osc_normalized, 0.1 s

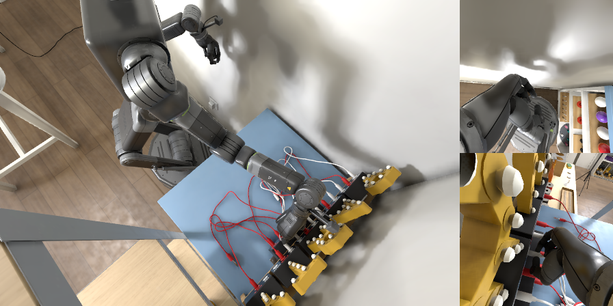R 322 -672 102, 31 -31 -90, -92 -33 -20, 3, tips 16 34 106, 18 59 108, 7 45 63, -10 43 56, -22 42 51. L 261 114 110, 3 -64 -77, -54 -66 53, 8, tips 18 -31 106, 18 -63 108, 7 -44 74, -10 -41 66, -21 -39 60. Base. Camera 77 -608 940, 13 33 -94, 96 -30 3

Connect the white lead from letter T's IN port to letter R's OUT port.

[0.000, 0.000, 0.000, 0.000, 0.000, 0.000, 0.71, 0.006, -0.002, -0.002, 0.001, 0.008, 0.000, 0.000, -0.001, 0.015, 0.000, -0.004, 0.012, 0.003, -0.004, 0.011, 0.000, 0.000, 0.000, 0.000, 0.000, 0.000, 0.84, 0.000, 0.000, 0.000, 0.000, 0.000, 0.000, 0.000, 0.000, 0.000, 0.000, 0.000, 0.000, 0.000, 0.000, 0.000, 0.000, 0.000, 0.000]
